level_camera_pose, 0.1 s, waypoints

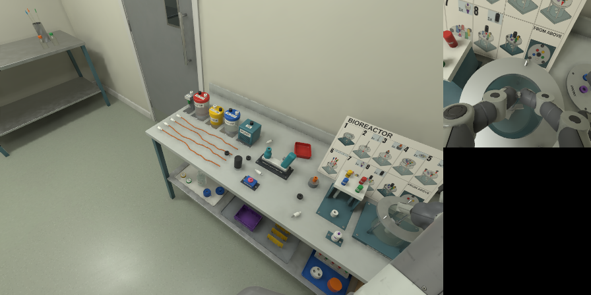R 657 681 365, 34 73 60, 91 -8 -41, 0, tips 0 -12 174, 30 96 176, 0 12 177, -30 96 176. Base. Camera 878, 0 72 70, 100 0 0
R664670341534573560591492459000t500500500i500500500m500500500r500500500 B500500500

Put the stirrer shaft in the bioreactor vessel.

R664674341534573560591492459000t500533480m500451463 B500500501
